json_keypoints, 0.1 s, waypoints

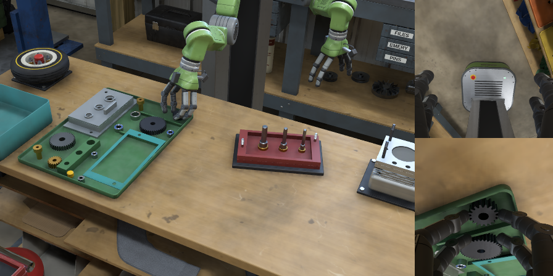R 303 -540 30, 5 -37 -93, 99 15 0, 35, tips 18 -25 147, 18 26 147, -18 25 146, -18 -25 147. L 386 46 31, 0 0 -100, 0 -100 0, 126, tips 18 74 147, 18 -74 147, -18 -74 147, -18 74 147. Base. Camera 1540 -1240 984, -67 45 -60, 54 84 2
{"right": {"points": [296.8, -495.7, 140.9, 276.1, -544.1, 29.7, 330.4, -536.0, 29.6], "thumb": [18.3, -25.2, 146.8], "index": [18.4, 25.7, 146.9], "middle": [-18.4, 25.5, 146.4], "ring": [-18.4, -25.5, 146.8]}, "left": {"points": [386.0, 46.4, 150.8, 385.9, -26.6, 30.8, 385.8, 119.5, 30.9], "thumb": [18.4, 74.0, 146.6], "index": [18.4, -74.1, 146.5], "middle": [-18.4, -74.1, 146.5], "ring": [-18.4, 74.1, 146.5]}, "base": [0.0, 0.0, 0.000]}

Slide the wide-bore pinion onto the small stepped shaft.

{"right": {"points": [296.8, -495.8, 138.7, 277.2, -544.2, 27.5, 329.5, -536.4, 27.4], "thumb": [18.2, -22.7, 146.8], "index": [18.4, 22.7, 146.8], "middle": [-18.4, 23.5, 146.3], "ring": [-18.4, -22.5, 146.8]}, "left": {"points": [385.7, 46.6, 151.1, 385.6, -26.5, 31.2, 385.6, 119.6, 31.1]}, "base": [0.0, 0.2, 0.000]}
